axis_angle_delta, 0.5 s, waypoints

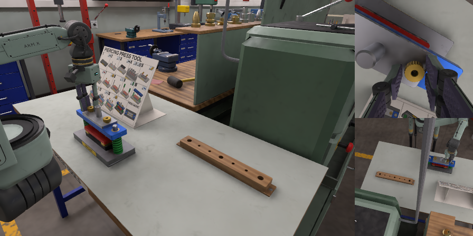R 516 287 145, 0 0 -100, -47 88 0, 30. Base. Camera 198 -429 485, 65 60 -47, 68 -73 2

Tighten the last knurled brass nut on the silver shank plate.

position: 0.1 0.0 -0.1; rotation: 0.00 0.00 1.00 63.4
